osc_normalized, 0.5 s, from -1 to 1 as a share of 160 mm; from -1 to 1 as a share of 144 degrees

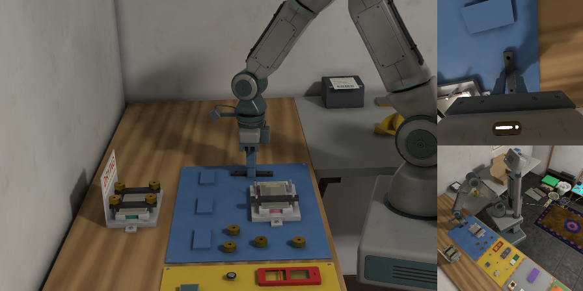R 465 -52 817, 0 0 -100, 19 -98 0, 18. Camera 39 1336 1484, 32 -87 -38, -94 -33 -5

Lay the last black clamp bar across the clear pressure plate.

[-0.012, 0.011, 0.115, 0.000, 0.000, 0.000, 0.84]
